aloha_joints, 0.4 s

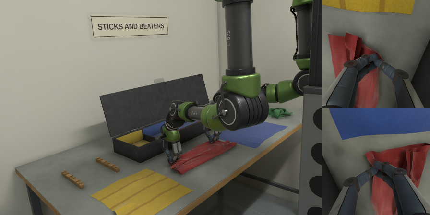R joints -13 -13 97 -12 -46 -161, 434 -155 822, 0 -1 -100, -100 0 0, 0, tips 0 -4 146, 12 3 147, -12 3 147. L joints -19 -11 95 -17 -47 -154, 440 124 822, 0 0 -100, 100 0 0, 0, tips 0 4 146, 12 -5 147, -12 -5 147. Torso joints 750. Base. Camera -289 822 1295, 72 -65 -24, -68 -73 -8
[-0.328, -0.190, 1.662, -0.292, -0.818, -2.686, 0.00, 0.000, 0.004, 0.146, 0.012, -0.005, 0.147, -0.012, -0.005, 0.147, -0.234, -0.224, 1.692, -0.217, -0.797, -2.810, 0.00, 0.000, -0.004, 0.146, 0.012, 0.003, 0.147, -0.012, 0.003, 0.147, 0.750, 0.000, 0.000, 0.000]

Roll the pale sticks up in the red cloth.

[-0.329, -0.192, 1.671, -0.291, -0.825, -2.689, 0.00, 0.000, -0.025, 0.126, 0.012, 0.019, 0.134, -0.012, 0.018, 0.134, -0.237, -0.226, 1.700, -0.219, -0.803, -2.807, 0.00, 0.000, 0.025, 0.126, 0.012, -0.020, 0.134, -0.012, -0.021, 0.133, 0.750, 0.000, 0.000, 0.000]
